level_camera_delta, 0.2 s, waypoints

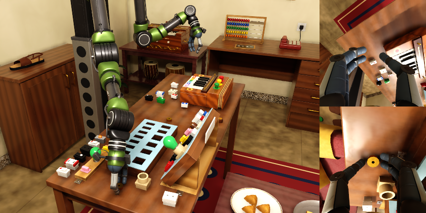R -144 692 751, 0 100 0, 15 0 99, 34, tips 0 -26 146, 12 25 147, -12 25 147. L 230 493 1783, 0 100 0, 54 0 -84, 30, tips 0 24 145, 12 -23 146, -12 -23 146. Base. Camera 1511, 0 45 89, 100 0 0

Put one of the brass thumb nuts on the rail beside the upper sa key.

R500500500500502500490t500505500i500495500m500494500 L500500501500500500499t500500500i500500500m500500500 B500500500
